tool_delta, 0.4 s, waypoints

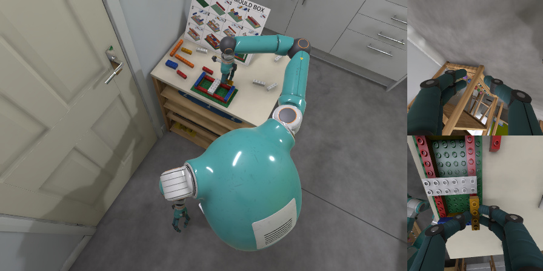R 140 991 749, 10 100 0, 49 -5 87, 9, tips 0 -14 144, 12 13 146, -12 13 146. L -106 1594 73, 5 66 -75, 79 43 44, 30, tips 0 24 146, 12 -23 147, -12 -23 147. Base. Camera 1828, 2 91 40, 100 -2 0

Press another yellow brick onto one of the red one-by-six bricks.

R503499511501500500491t500525486i500479490m500479490 L500500500500500500499t500500499i500500500m500500500
